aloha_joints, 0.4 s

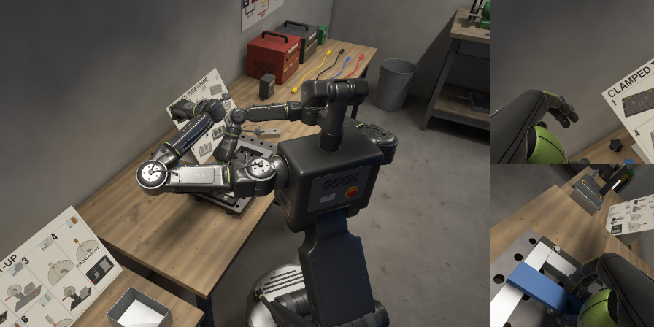R joints 86 -15 -89 66 115 -68 -57, 333 236 925, 1 0 -100, -66 75 -1, 24, tips 15 27 124, 24 65 125, 5 66 125, -10 43 56, -22 42 50. L joints 98 78 -70 136 46 -100 83, 439 373 1130, 44 17 -88, -70 -55 -45, 50, tips 15 -14 124, 24 -79 125, 6 -79 125, -10 -40 66, -22 -39 60. Torso joints 384. Base. Camera -706 538 1892, 71 -26 -65, -33 -94 1
[1.706, 1.364, -1.222, 2.374, 0.795, -1.743, 1.446, 0.52, 0.015, -0.014, 0.124, 0.024, -0.079, 0.125, 0.006, -0.079, 0.125, -0.010, -0.040, 0.066, -0.022, -0.039, 0.060, 1.506, -0.253, -1.554, 1.155, 2.015, -1.182, -0.991, 0.25, 0.015, 0.027, 0.124, 0.024, 0.065, 0.125, 0.005, 0.066, 0.125, -0.010, 0.043, 0.056, -0.022, 0.042, 0.050, 0.384, 0.000, 0.000, 0.000]

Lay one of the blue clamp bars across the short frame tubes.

[1.706, 1.364, -1.222, 2.375, 0.795, -1.744, 1.447, 0.53, 0.015, -0.014, 0.124, 0.024, -0.080, 0.125, 0.006, -0.080, 0.125, -0.010, -0.040, 0.066, -0.021, -0.039, 0.060, 1.476, -0.257, -1.568, 1.147, 1.996, -1.168, -1.005, 0.09, 0.019, 0.064, 0.109, 0.021, 0.045, 0.118, 0.005, 0.047, 0.117, -0.010, 0.044, 0.056, -0.022, 0.042, 0.050, 0.384, 0.000, 0.000, 0.000]
